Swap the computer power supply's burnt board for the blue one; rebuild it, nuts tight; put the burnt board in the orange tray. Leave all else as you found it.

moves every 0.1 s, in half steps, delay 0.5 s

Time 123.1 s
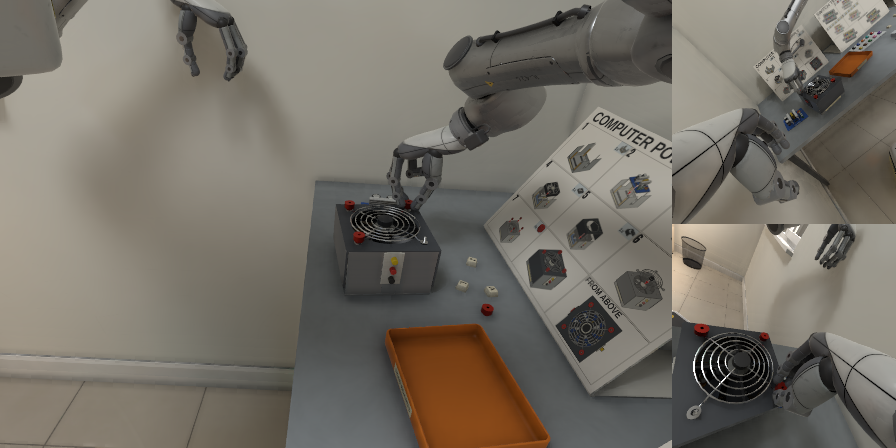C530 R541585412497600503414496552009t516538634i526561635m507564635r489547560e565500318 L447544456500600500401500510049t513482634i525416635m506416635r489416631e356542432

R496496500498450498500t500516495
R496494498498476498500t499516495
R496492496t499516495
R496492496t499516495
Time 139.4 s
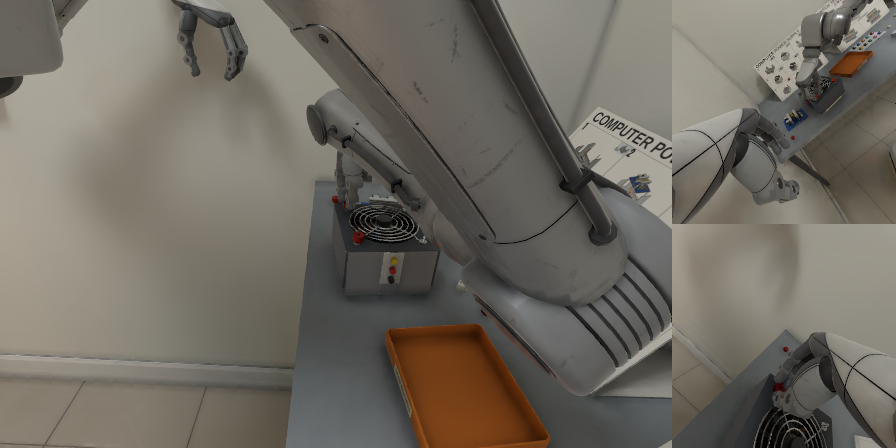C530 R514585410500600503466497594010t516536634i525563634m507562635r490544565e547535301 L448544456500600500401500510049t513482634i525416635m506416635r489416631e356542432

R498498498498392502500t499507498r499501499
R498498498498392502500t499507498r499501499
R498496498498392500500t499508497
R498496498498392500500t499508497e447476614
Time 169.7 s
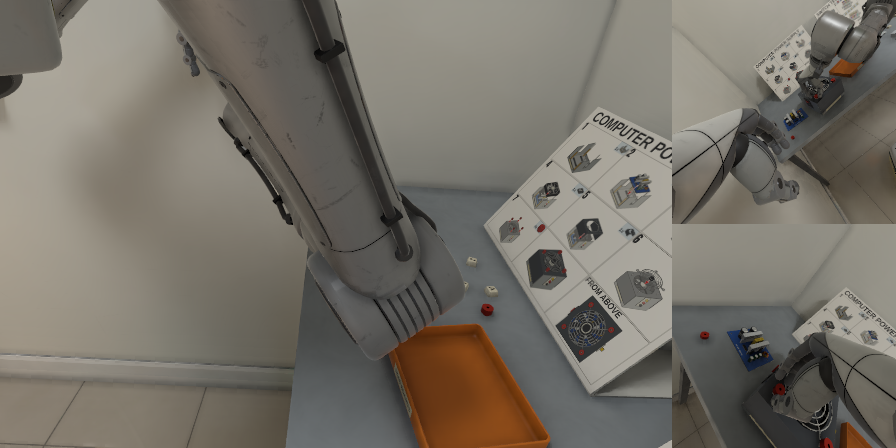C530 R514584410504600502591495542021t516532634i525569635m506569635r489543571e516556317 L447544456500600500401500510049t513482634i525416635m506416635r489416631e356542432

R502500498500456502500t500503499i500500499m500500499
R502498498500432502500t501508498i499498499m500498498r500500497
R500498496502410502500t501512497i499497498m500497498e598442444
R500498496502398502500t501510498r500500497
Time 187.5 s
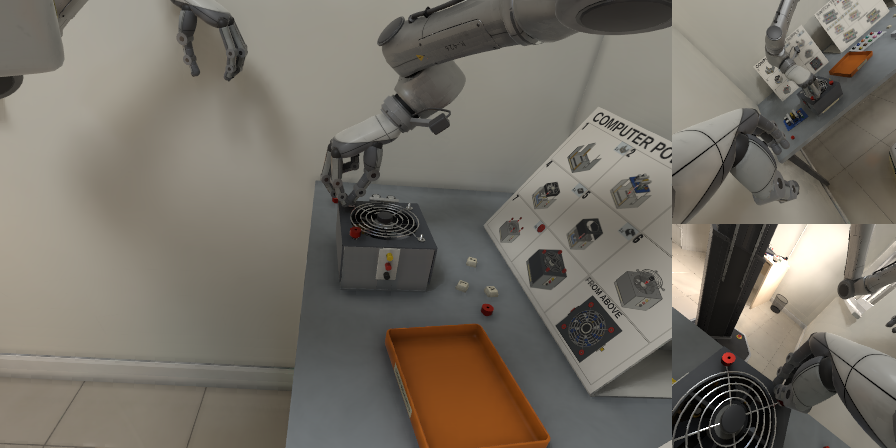C530 R514584410495600500400495493000t518546632i525556634m507558632r489546560e559494340 L447544456500600500401500510049t513482634i525416635m506416635r489416631e356542432

R498484498t500499500i500501500m500501500r500500501
R500492496t499495502m500501502
Rm500502502
R500498498
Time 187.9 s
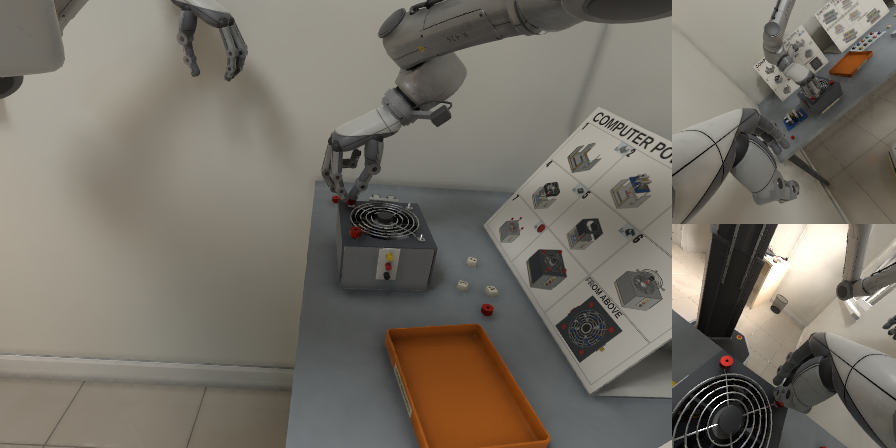C530 R514580410495600500400495493002t517543634i525559635m507561635r489543570e559490341 L447544456500600500401500510049t513482634i525416635m506416635r489416631e356542432

hold
hold
hold
hold
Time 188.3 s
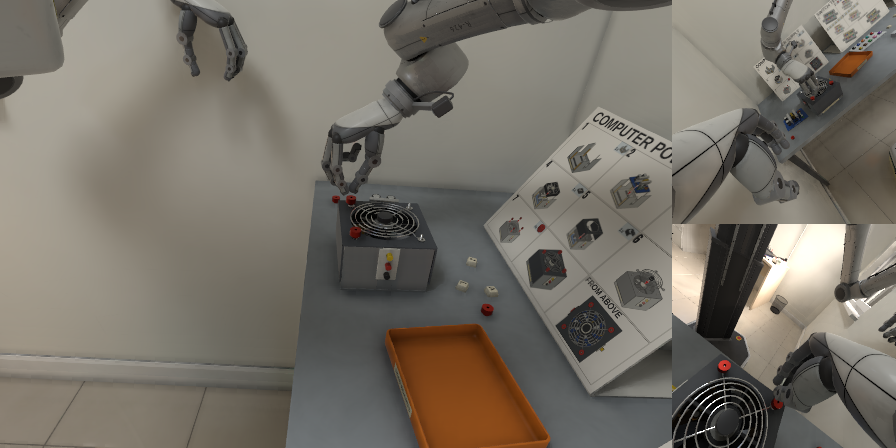C530 R514578410495600500400495493002t517542634i525559635m507561635r489543571e560489340 L447544456500600500401500510049t513482634i525416635m506416635r489416631e356542432

R500498498500502500500
R500498498500514500500t500497500i500504501m500503500
R500498496500528500500t499494500i500508501m500506500
R500498496502536500500t499491499i500510500m500510500
R498496496502538500500t499492500i500508500
R500496496500538500500e513486477
R500498496500538500500i500502500
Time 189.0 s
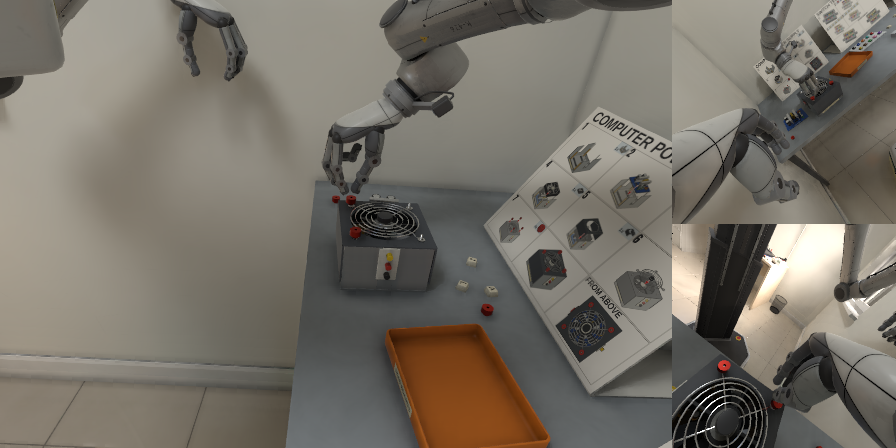C530 R514578410495600500400495494004t517540635i525560635m507561635r489543571e560489340 L447544456500600500401500510049t513482634i525416635m506416635r489416631e356542432

R500498498502540500500t500499500
R500500498502540500500e511476482
R500498496502538500500
R500498498502538500500
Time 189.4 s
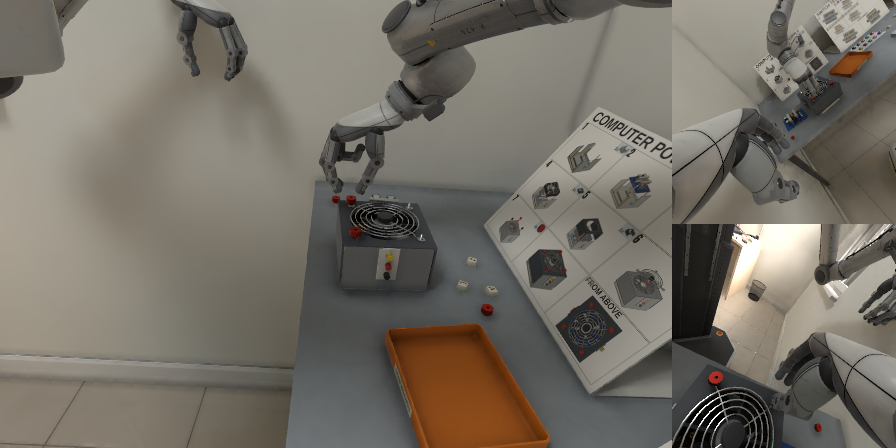C530 R514578410496600501402496520023t515532634i525570636m507570635r489543571e563488334 L447544456500600500401500510049t513482634i525416635m506416635r489416631e356542432

R498498498502538500500
R498498496500536500500
R496498494500536500500
R494500494502538500500
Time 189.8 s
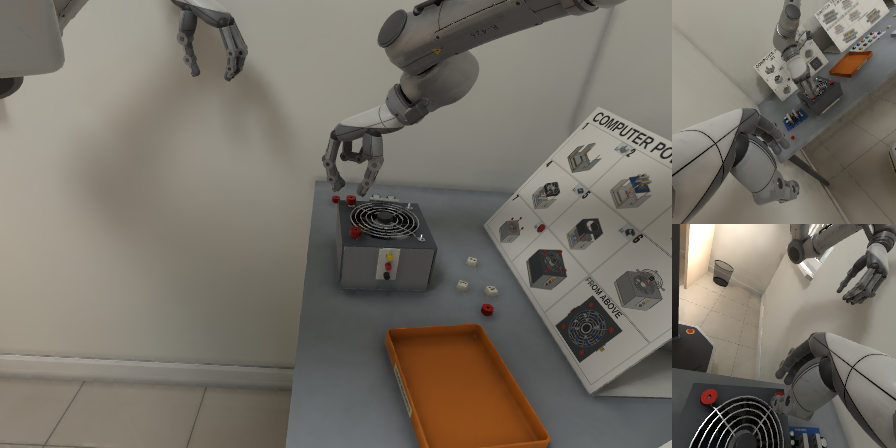C530 R514578410496600502412496547025t515530635i525571635m507571635r489543571e565483330 L447544456500600500401500510049t513482634i525416635m506416635r489416631e356542432

R498500496502538500500
R502500496502538500500
R500498498502540500500
R500500498502540498500
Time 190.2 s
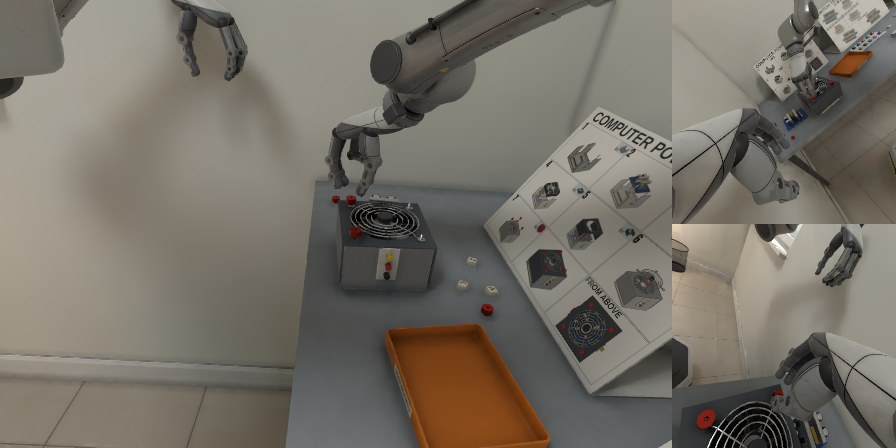C530 R514578410497600502427496568025t515530635i525571635m507571635r489543571e567478329 L447544456500600500401500510049t513482634i525416635m506416635r489416631e356542432

R500500498502538498500
R500500498502538498500
R500500498502540498500
R500500498500540498500
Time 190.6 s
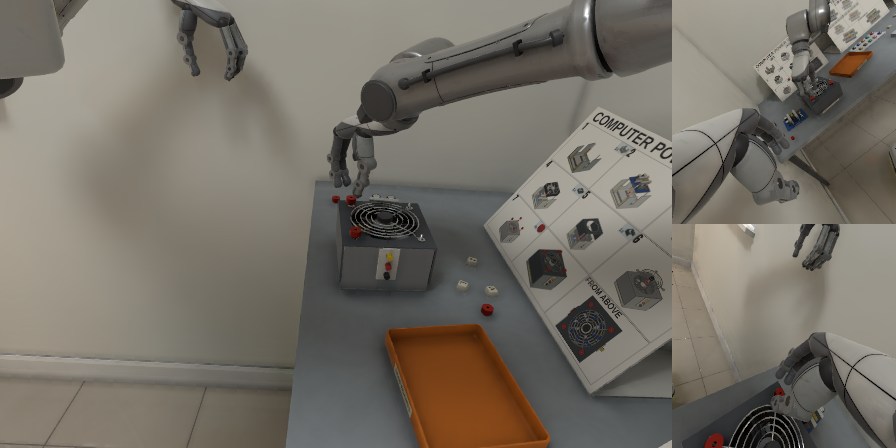C530 R514577409497600503448496586025t515530635i525571635m507571635r489543571e567493316 L448544456500600500401500510049t513482634i525416635m506416635r489416631e356542432

R500500498500538500500
R500500498500538500500e476542497
R500500498500538498500
R500498498500540498500
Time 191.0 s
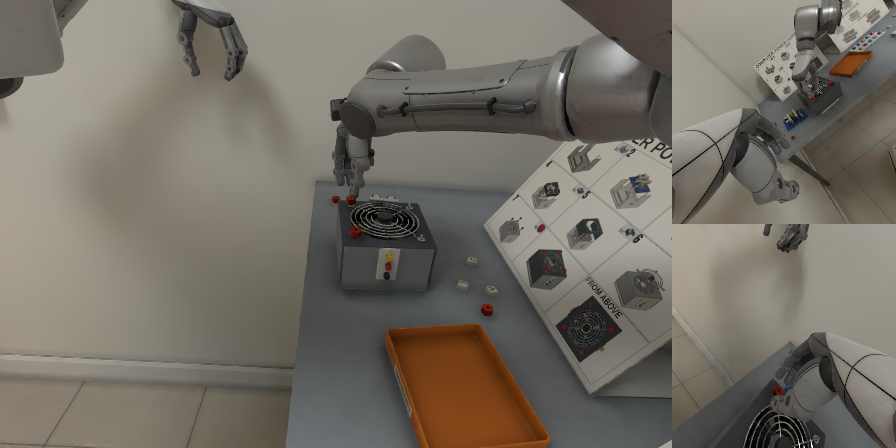C530 R514577409499600504478495597025t515530635i525571635m507571635r489543571e562511307 L447544456500600500401500510049t513482634i525416635m506416635r489416631e356542432

R498500498500538498500
R500498498500538498500
R500500498500538498500
R500500498498540498500e473534521
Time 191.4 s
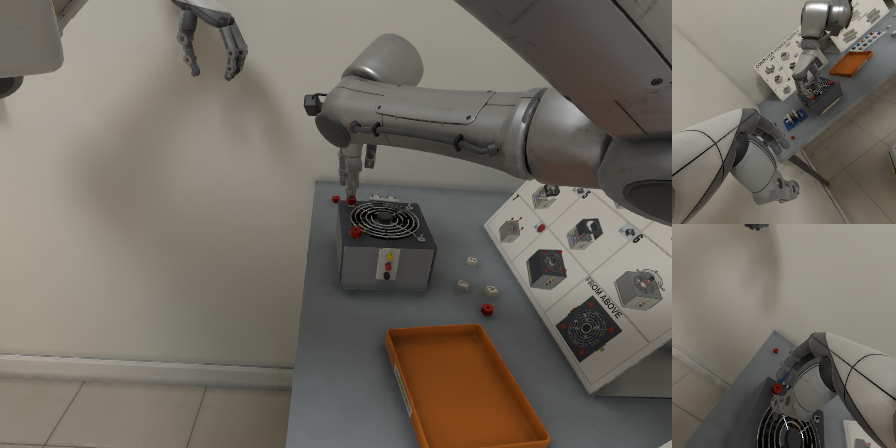C530 R514577409499600504502496600025t515530635i525571635m507571635r489543571e559518305 L447544456500600500401500510049t513482634i525416635m506416635r489416631e357542432

R500500498498538498500
R498500498498538498500
R498500498498538498500
R498500496498538498500
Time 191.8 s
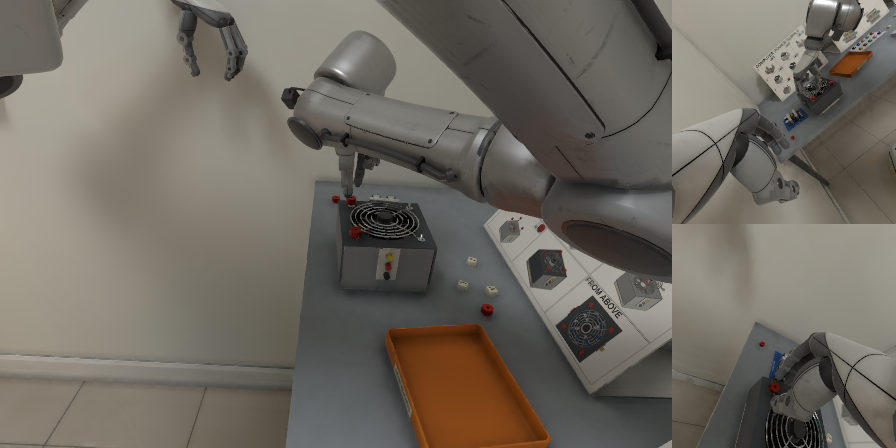C530 R514577410501600505529495596025t515530635i525571635m507571635r489543571e553527306 L447544456500600500401500510049t513482634i525416635m506416635r489416631e356542432

R500498496498536498500
R500500498498530498500e475520525
R500500498498520500500
R500500498500510500500
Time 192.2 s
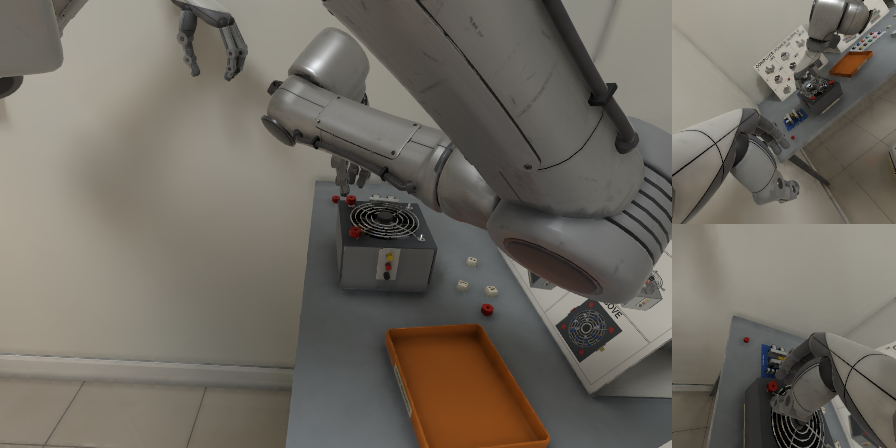C530 R514577410502600504554496584025t515530635i525571635m507571635r489543571e547534310 L447544456500600500401500510049t513482634i525416635m506416635r489416631e357542432

hold
hold
hold
hold
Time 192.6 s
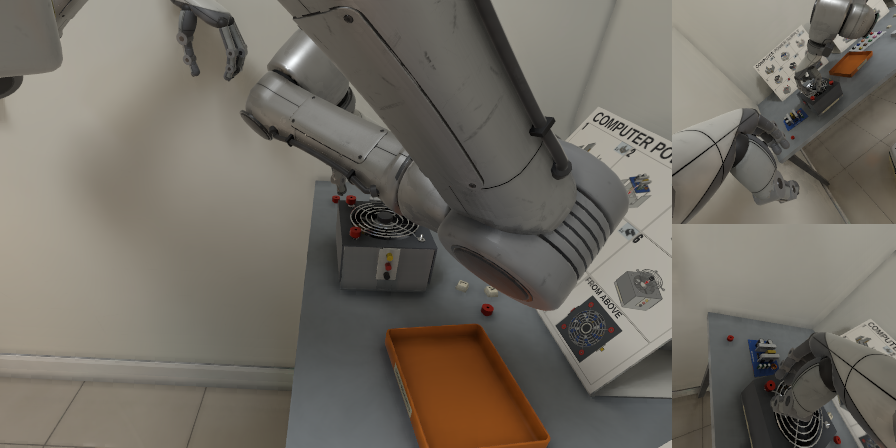C530 R514577410503600503572496569025t515530635i525571635m507571635r489543571e540540315 L447544456500600500401500510049t513482634i525416635m506416635r489416631e357542432

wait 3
R500498496
hold
R502498496
hold
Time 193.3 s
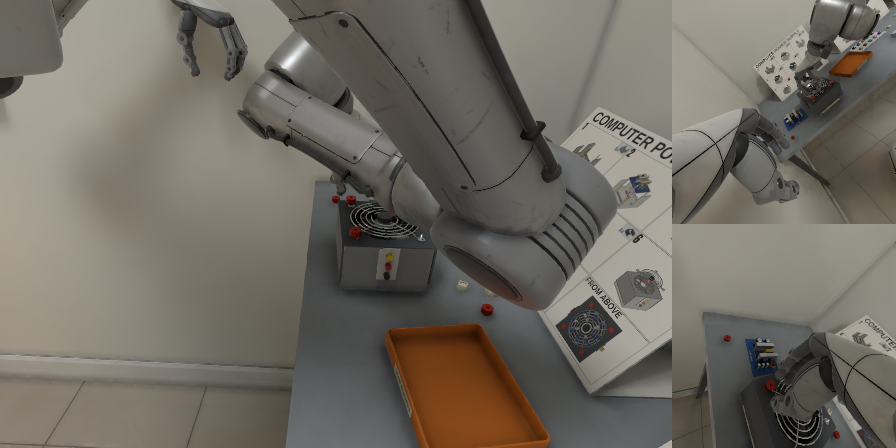C530 R514577409503600503574496567025t515530635i525571635m507571635r489543571e539540315 L447544456500600500401500510049t513482634i525416635m506416635r489416631e357542432

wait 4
R502498506
R503498514
R505498516
R504498512
R502498506
hold
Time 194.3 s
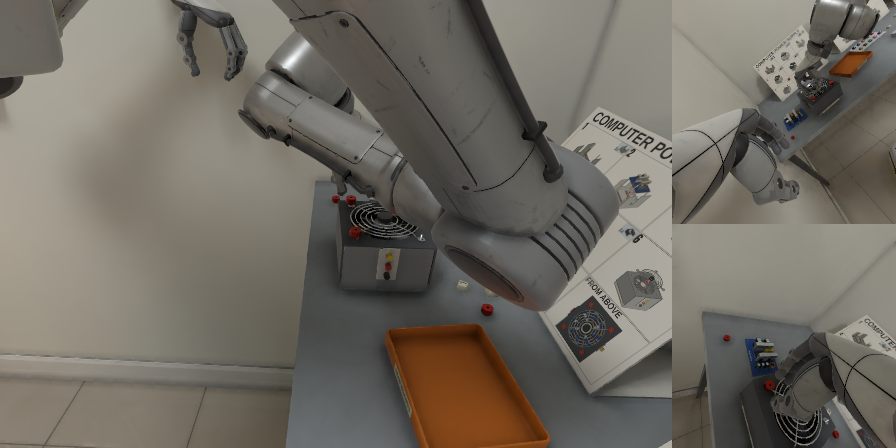C530 R514577409503600503574496567025t515530635i525571635m507571635r489543571e539540315 L447544456500600500401500510049t513482634i525416635m506416635r489416631e357542432

hold
hold
hold
hold
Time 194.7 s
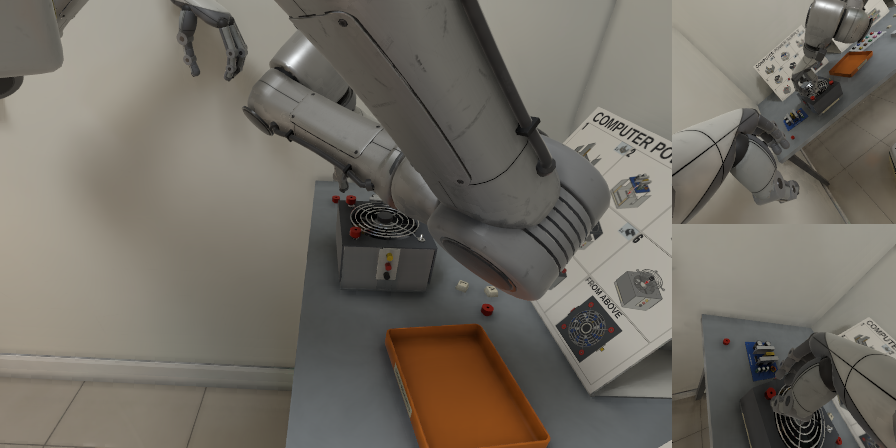C530 R515577413503600503574496567025t515530635i525571635m507571635r489543571e539540318 L447544456500600500401500510049t513482634i525416635m506416635r489416631e357542432

hold
R500514498
R500530498
R500534498e496504498
R500528498
hold
R500504496500500500500
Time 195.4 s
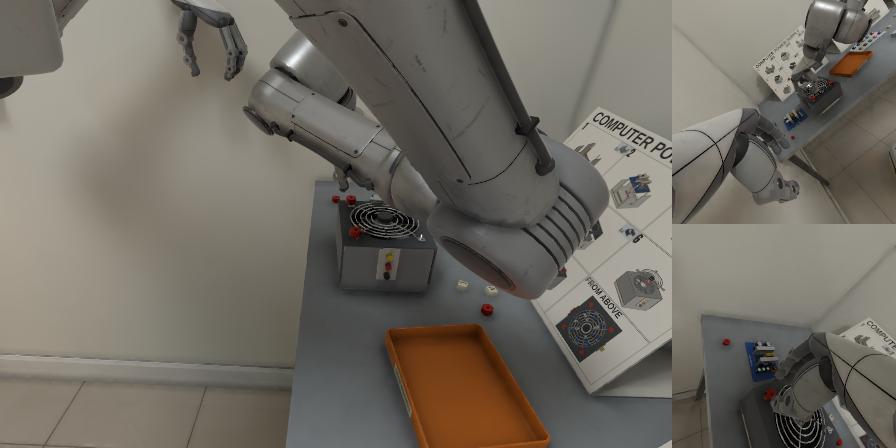C530 R515577413503600503574496567025t515530635i525571635m507571635r489543571e539540318 L447544456500600500401500510049t513482634i525416635m506416635r489416631e357542432

hold
R500500498
hold
R500502498
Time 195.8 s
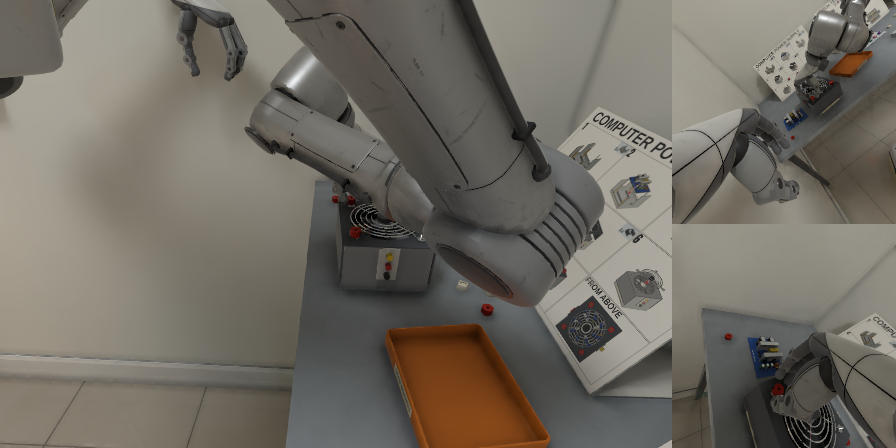C530 R515584413503600503574496567025t515530635i525571635m507571635r489543571e538541317 L447544456500600500401500510049t513482634i525416635m506416635r489416631e357542432

R500504498
hold
hold
hold
Rt501505500i500496500m500496500
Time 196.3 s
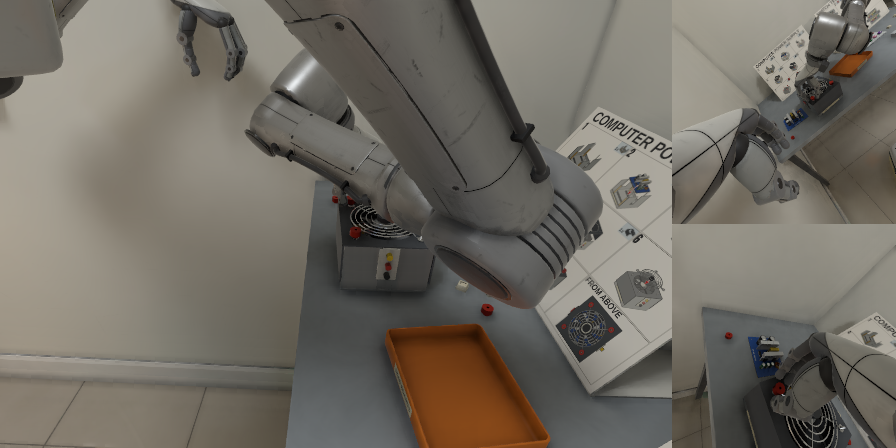C530 R515584413503600503574496567025t515530635i525571635m507571635r489543571e538541317 L447544456500600500401500510049t513482634i525416635m506416635r489416631e357542432

Rt501506500i500495500m500495500
Rt501506500i500495500m500495500
Rt501505500i500494500m500494500
Rt500500499i500495500m500495500
Ri500494500m500494500
Rt500503499i500499499m500499499
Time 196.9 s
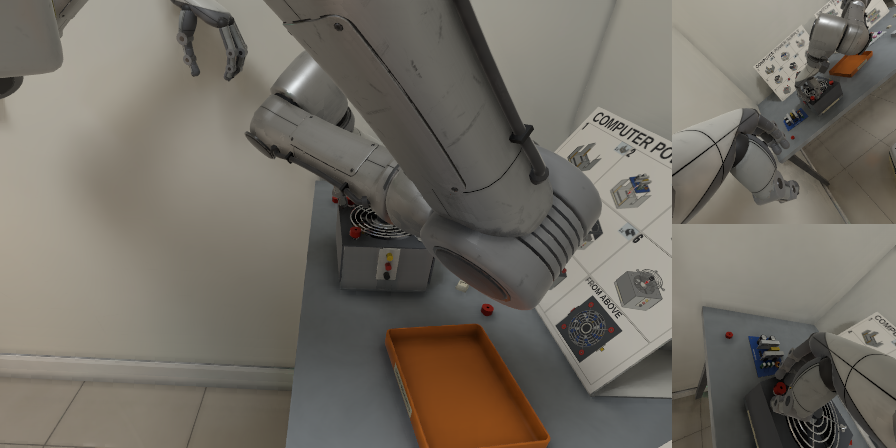C530 R515585413503600503574496567024t515531635i525570636m507571635r489543571e538542317 L447544456500600500401500510049t513482634i525416635m506416635r489416631e357542432

Rt501511498i499496499m500497498r500500499
Rt502519495i499494497m499494496r500500497
Rt502523493i498491497m499491496
Rt502521493i498490496r500500497
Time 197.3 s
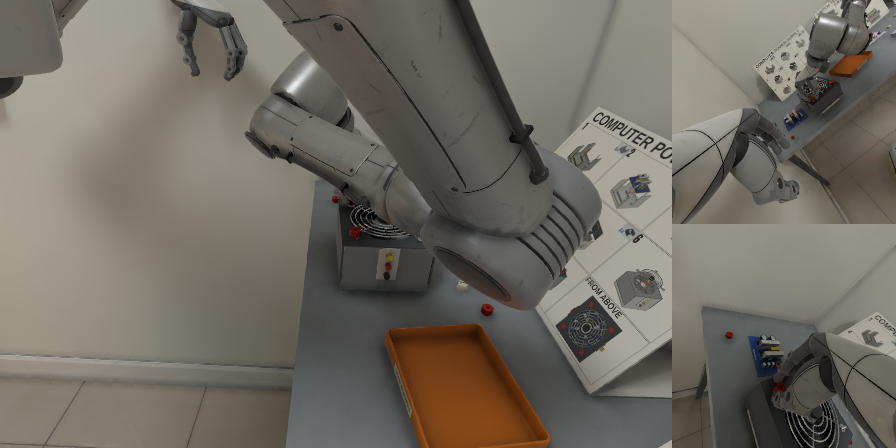C530 R515585413503600503574496567013t516535635i526563636m507563636r489543571e538542317 L447544456500600500401500510049t513482634i525416635m506416635r489416631e357542432

Rt502520493r500500497
Rt502520492r500500497
Rt502520492r500500497
Rt502520493r500501497
Rt502520493r500501497
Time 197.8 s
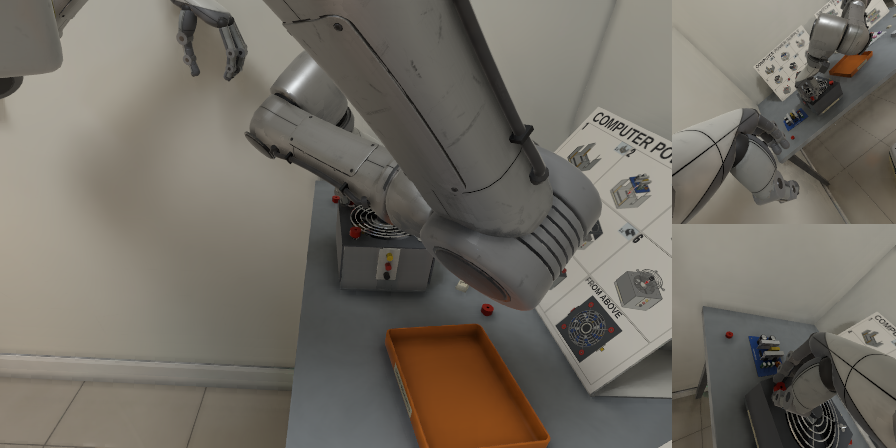C530 R515585413503600503574496567009t516537634i526562635m506562635r489543569e538542317 L447544456500600500401500510049t513482634i525416635m506416635r489416631e357542432

Rt502520493r500501497
R500498498500494500500t501520493r500501498
R500496498500480500500t501520493i498490496r500501498
R500496498500468500500t501520493r500501499
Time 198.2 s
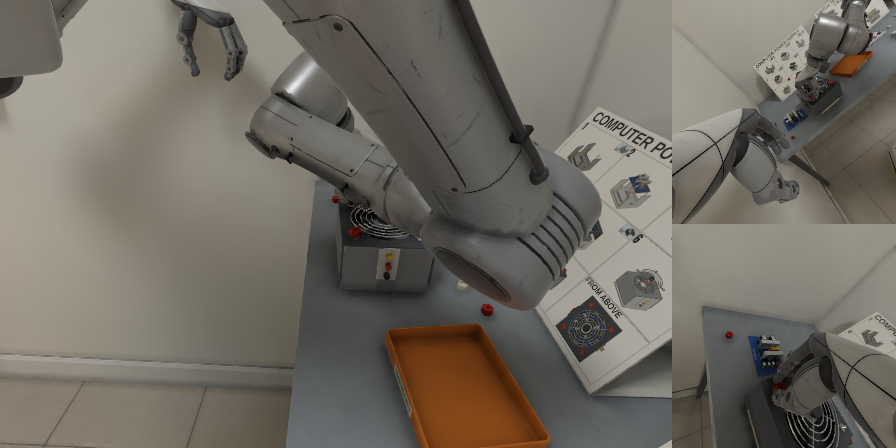C530 R515585413503600503574496567009t516537634i526562635m506561635r489543565e538542317 L447544456500600500401500510049t513482634i525416635m506416635r489416631e357542432

R502494498500466500500t501520493r500502499
R502492498502466500500t501520493m500494497e535468483
R500490498502466500500t501520493e537464483
R500490498500466500500t501520493
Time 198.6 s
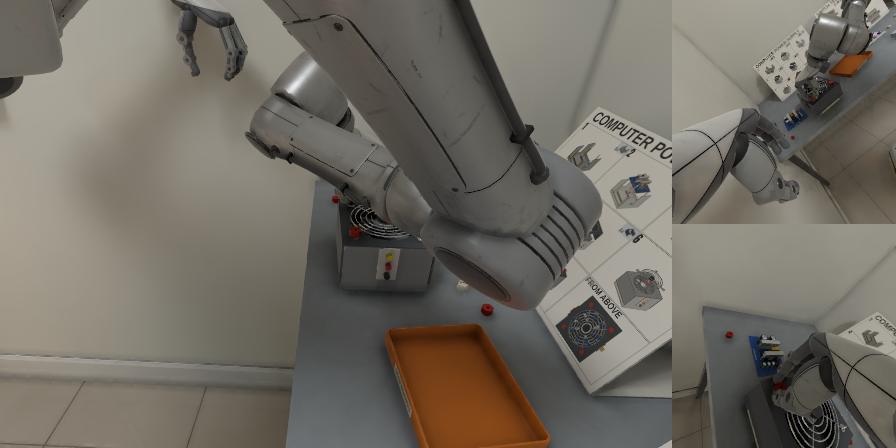C530 R515585413503600503573496568009t516537634i526562635m506561635r489545562e538541316 L447544456500600500401500510049t513482634i525416635m506416635r489416631e357542432

R500488498500466502500t501520493i497489496
R500480496500472502500t501519493
R500472496t501519493
R500474498t501519493
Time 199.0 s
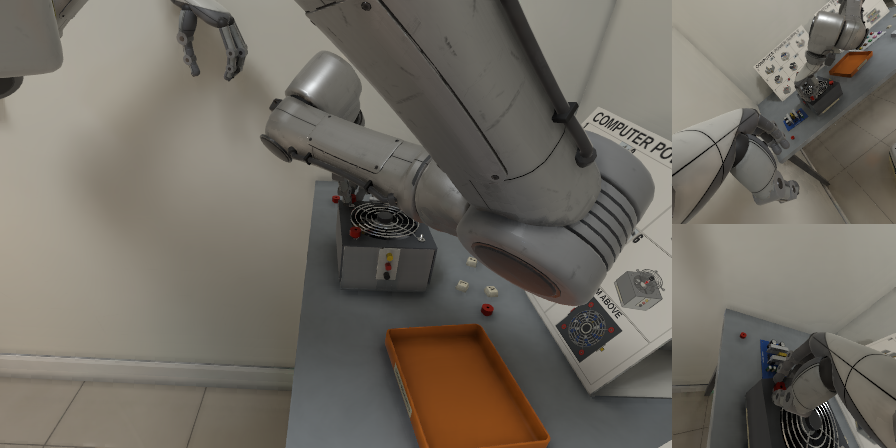C530 R515584413503600503555496583008t516538634i526562635m506561635r489547560e544536313 L447544456500600500401500510049t513482634i525416635m506416635r489416631e357542432

R500482498t500519493
Rt500519493
Rt500519493
Rt500519493
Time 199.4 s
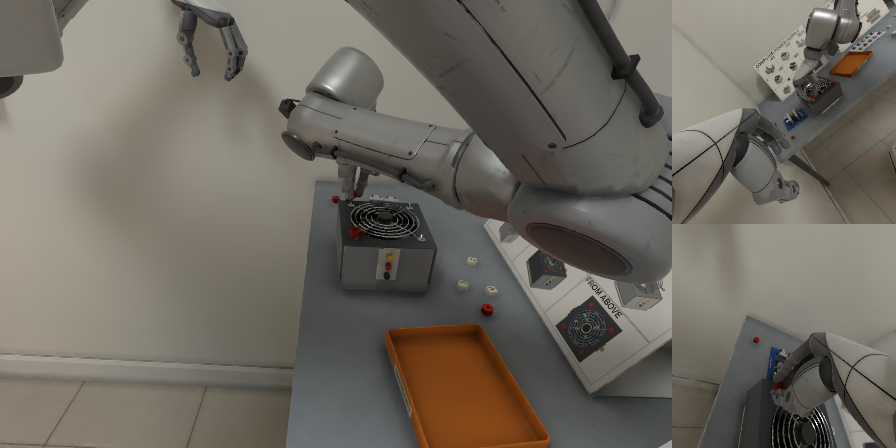C530 R515582413502600504535496594008t517538634i526563636m506561635r489547560e550529310 L447544456500600500401500510049t513482634i525416635m506416635r489416631e356542432

R498498498t500519493i498488495
Rt500519493
Rt500519493
Rt500519493i498488496
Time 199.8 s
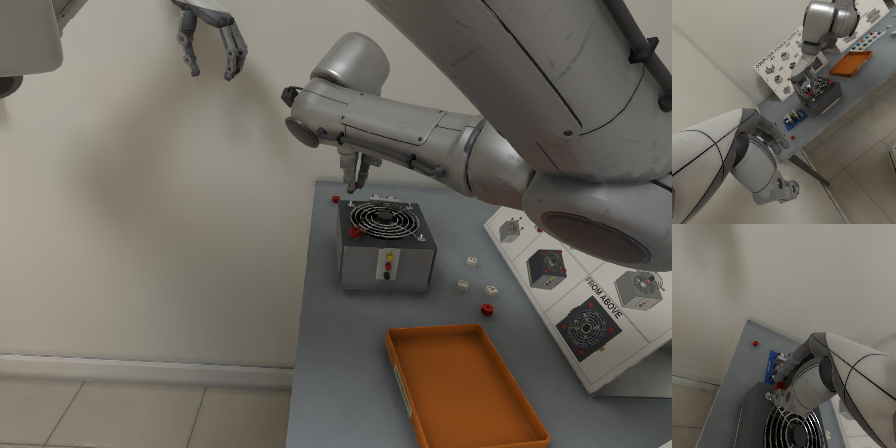C530 R516578413502600504533496594008t517538634i525563636m506561635r489547560e552528310 L447544456500600500401500510049t513482634i525416635m506416635r489416631e356542432

Rt500519493
Rt499519493
R498500508t499519493
R495500526t499519493
R492500552t499519493
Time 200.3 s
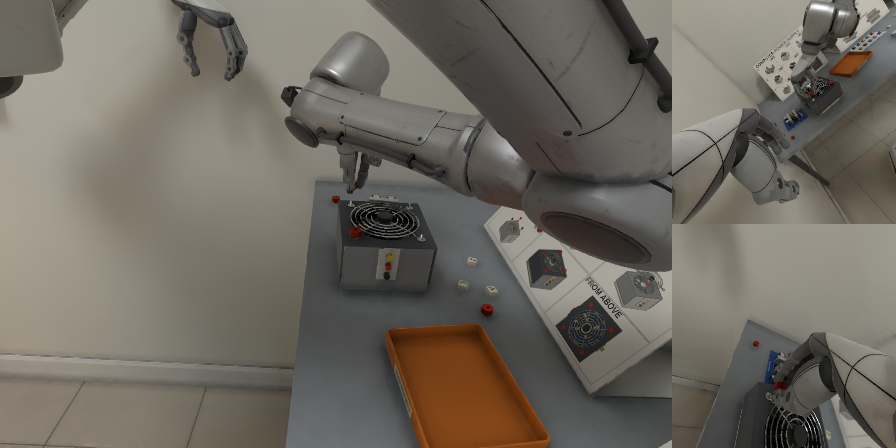C530 R515578413501600504533496594008t517538634i526563635m506561635r489547560e552528311 L447544456500600500401500510049t513482634i525416635m506416635r489416631e356542432

R487500578t499519493e483498573
R486500594t499519493e476494587
R484500599t499519493e468494591
R484516591t499519493i497487495
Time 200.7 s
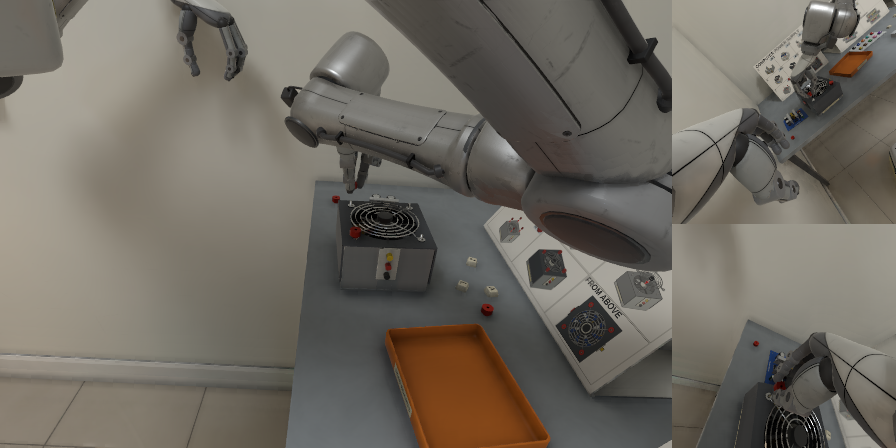C530 R515578414501600504533496594008t517538634i526563636m506561635r489547560e552528311 L447544456500600500401500510049t513482634i525416635m506416635r489416631e356542432

R487542578t499519493
R492566552t499519493
R495582524t499519493
R500584504t499519493e466534501
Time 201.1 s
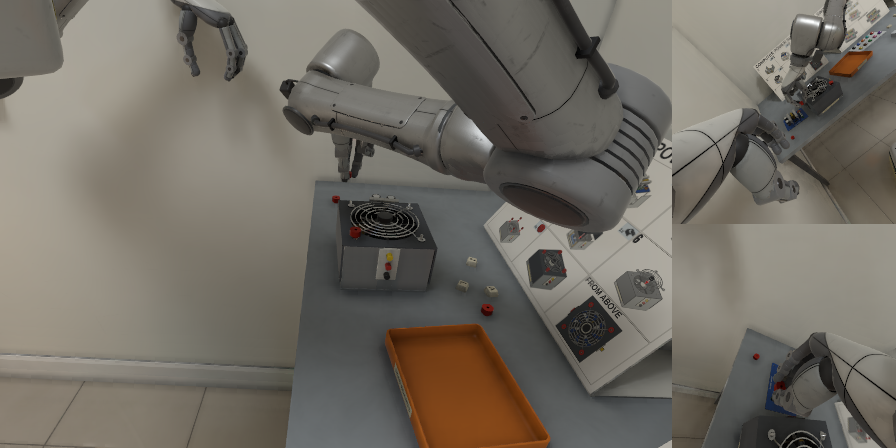C530 R513579429501600503533496594008t517538634i526563636m506561635r489547560e548528325 L447544456500600500401500510049t513482634i525416635m506416635r489416631e357542432

R500574496t499519493e472528497
R500556496t499519493e478522497
R500540496t499518493e482516497
R500528496t499518494m501494498
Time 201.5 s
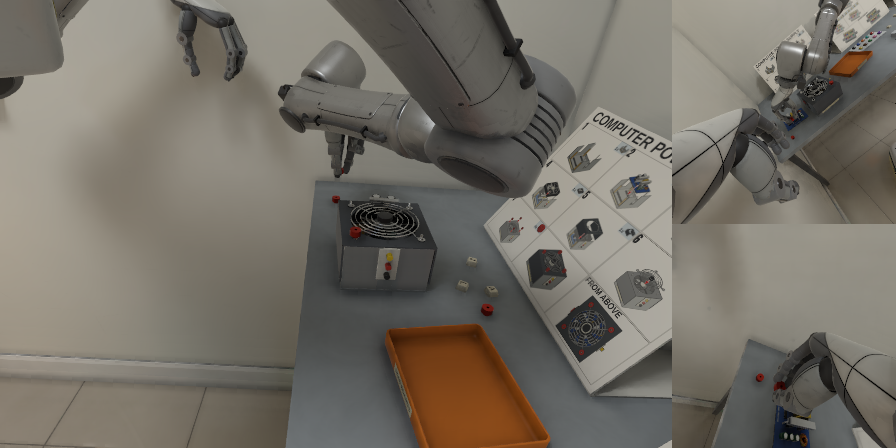C530 R511587445501600503533497594008t517538634i526563635m506561635r489547560e539530339 L447544456500600500401500510049t513482634i525416635m506416635r489416631e356542432

R500522496t498518494
R500514496502498500500t498519494
Rt498519493
Rt499519493
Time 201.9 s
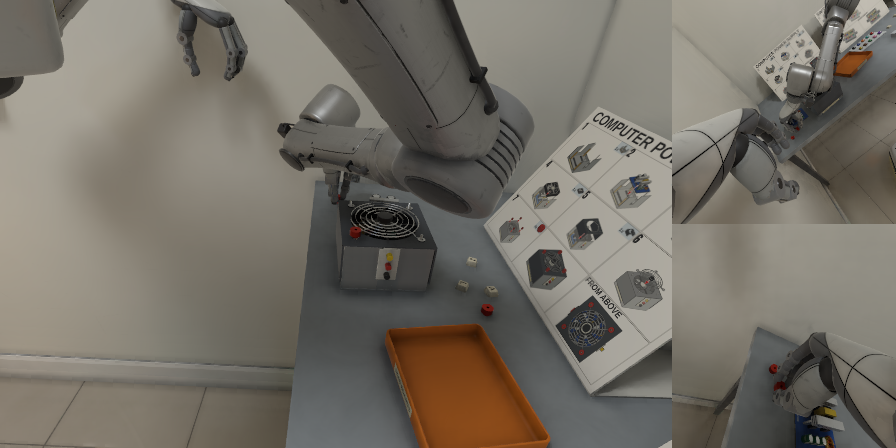C530 R510602446501600503533496594008t517538634i526563635m506561635r489547560e533536339 L447544456500600500401500510049t513482634i525416635m506416635r489416631e357542432

Rt499519493
Rt499519493
Rt499510497i498494498m500497498
Rt500499500i500499500m500499500
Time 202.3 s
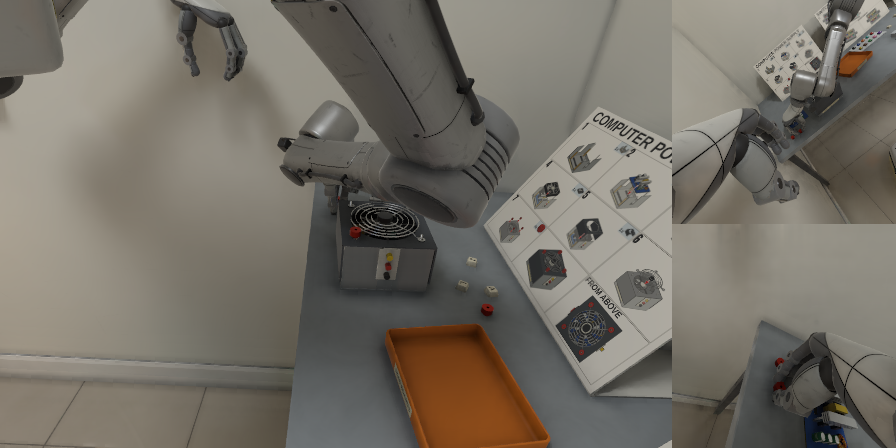C530 R510608446501600504533496594008t516538634i526562635m507562635r489547560e531538339 L447544456500600500401500510049t513482634i525416635m506416635r489416631e356542432

Ri500501500m500501500
hold
Rt500500499i500501500m500501500
Ri500501500m500501500
Rt499496500i500505500m500506500
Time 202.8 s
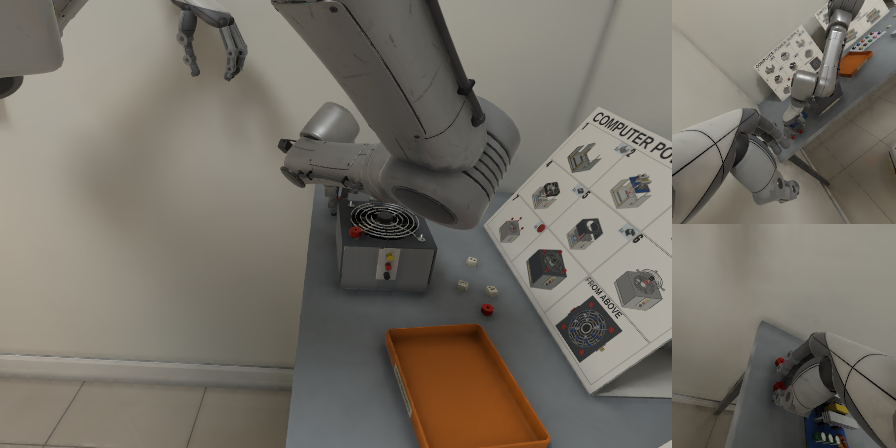C530 R510608446501600504533496594009t516538634i526563635m507562635r489547560e531538338 L447544456500600500401500510049t513482634i525416635m506416635r489416631e356542432

Rt499493500i499508499m500510499r500498505
Rt499494500m499508499
Rt500498500i499503500m499503500r500499506
Rr500499506
